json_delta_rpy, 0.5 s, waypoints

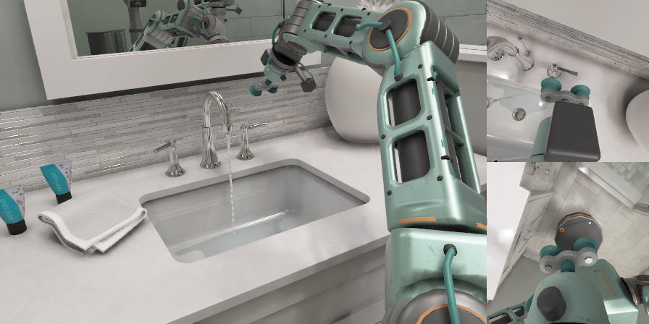R 458 10 1122, 0 0 -100, 0 -100 0, 40. L 696 574 1065, 47 53 -71, 76 -65 1, 40. Camera -232 329 1261, 88 29 -38, 30 -95 -4

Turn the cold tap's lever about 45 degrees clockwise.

{"right": {"position": {"x": 0.1, "y": 0.2, "z": -0.1}}, "left": {"position": {"x": 56.2, "y": -8.0, "z": -58.2}, "rotation": {"roll": 1.7, "pitch": -1.3, "yaw": -4.8}}}
